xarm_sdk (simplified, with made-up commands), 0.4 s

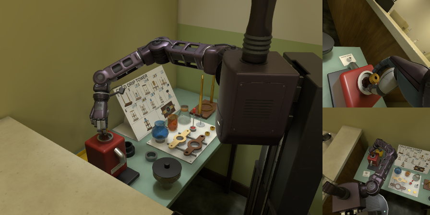R 530 -207 249, -1 -1 -100, 0 100 -1, 31, tips 12 18 104, 20 61 106, 5 61 105, -8 34 50, -18 34 46. Base. Camera 241 658 860, 6 -86 -50, -100 -7 0
arm.set_servo_cartesian([529.5, -207.4, 248.7, -179.6, -0.4, 179.9])
arm.set_gripper_position(324)
arm.move_thumb(12.5, 17.6, 104.2)
arm.move_index(20.3, 60.7, 105.7)
arm.move_middle(5.5, 61.0, 105.3)
arm.move_ring(-8.3, 34.3, 50.3)
arm.move_little(-18.4, 33.7, 45.8)
base.move(0.0, 0.0, 0.0)

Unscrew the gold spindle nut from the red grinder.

arm.set_servo_cartesian([529.1, -206.6, 250.8, -179.8, -0.3, 143.8])
arm.set_gripper_position(323)
arm.move_thumb(12.6, 17.9, 104.2)
arm.move_index(20.3, 60.8, 105.7)
arm.move_middle(5.5, 60.2, 105.3)
arm.move_ring(-8.3, 33.9, 55.0)
arm.move_little(-18.2, 33.5, 48.1)
base.move(0.1, 0.1, 0.0)
